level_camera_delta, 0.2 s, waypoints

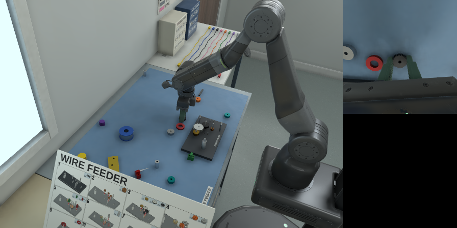R 105 817 961, 0 100 0, 22 0 98, 28. Base. Camera 1688, 4 64 77, 100 -7 0

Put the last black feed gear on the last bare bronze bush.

R500486500500500500489 B500500500
